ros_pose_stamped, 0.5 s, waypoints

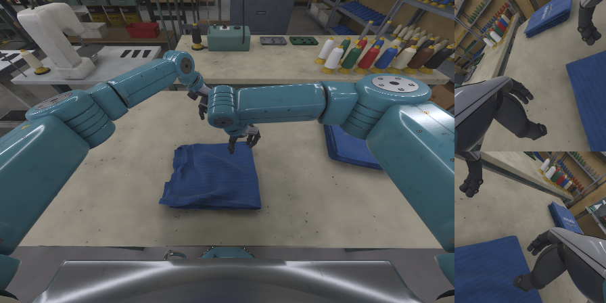R 466 -46 118, -7 12 -99, 56 -82 -14, 60, tips 15 10 125, 21 84 126, 4 84 125. L 633 67 117, -8 12 -99, -56 82 14, 60, tips 15 -10 125, 21 -84 125, 4 -84 125. Base. Head 0 54. Camera 149 0 531, 58 0 -81, 0 -100 0
right_pose: {position: {x: 0.4656, y: -0.0464, z: 0.1176}, orientation: {x: -0.954, y: -0.293, z: 0.018, w: 0.067}}
right_gripper: {position: 0.0599}
right_thumb: {thumb_x: 0.0152, thumb_y: 0.0096, thumb_z: 0.1246}
right_index: {index_x: 0.0210, index_y: 0.0845, index_z: 0.1256}
right_middle: {middle_x: 0.0042, middle_y: 0.0845, middle_z: 0.1253}
left_pose: {position: {x: 0.6330, y: 0.0666, z: 0.1171}, orientation: {x: 0.293, y: -0.954, z: -0.067, w: 0.020}}
left_gripper: {position: 0.0595}
left_thumb: {thumb_x: 0.0150, thumb_y: -0.0096, thumb_z: 0.1246}
left_index: {index_x: 0.0211, index_y: -0.0840, index_z: 0.1253}
left_middle: {middle_x: 0.0042, middle_y: -0.0843, middle_z: 0.1252}
base: {forward: 0.0000, left: 0.0000, turn_left: 0.000}
head: {pan: 0.000, tilt: 0.948}

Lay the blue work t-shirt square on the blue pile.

right_pose: {position: {x: 0.4653, y: -0.0468, z: 0.1173}, orientation: {x: -0.954, y: -0.293, z: 0.018, w: 0.067}}
right_gripper: {position: 0.0597}
right_thumb: {thumb_x: 0.0153, thumb_y: 0.0094, thumb_z: 0.1246}
right_index: {index_x: 0.0210, index_y: 0.0847, index_z: 0.1256}
right_middle: {middle_x: 0.0042, middle_y: 0.0842, middle_z: 0.1253}
left_pose: {position: {x: 0.6329, y: 0.0665, z: 0.1171}, orientation: {x: 0.292, y: -0.954, z: -0.067, w: 0.020}}
left_gripper: {position: 0.0597}
left_thumb: {thumb_x: 0.0153, thumb_y: -0.0095, thumb_z: 0.1243}
left_index: {index_x: 0.0211, index_y: -0.0841, index_z: 0.1253}
left_middle: {middle_x: 0.0044, middle_y: -0.0847, middle_z: 0.1253}
base: {forward: -0.0182, left: 0.0398, turn_left: -0.141}
head: {pan: -0.002, tilt: 0.948}
